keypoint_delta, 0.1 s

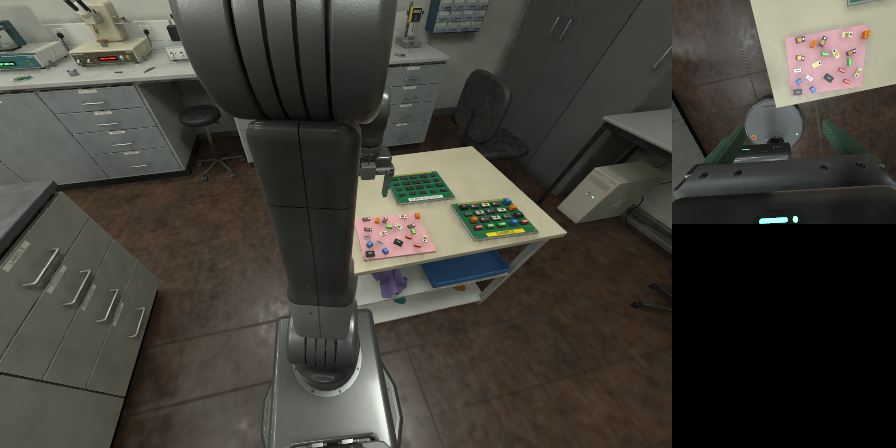R 70 425 488, 0 100 0, 100 0 9, 110. Base. Camera 737, 0 75 66, 100 0 0

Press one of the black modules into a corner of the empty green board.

R500500500500500500500500500 B485447540
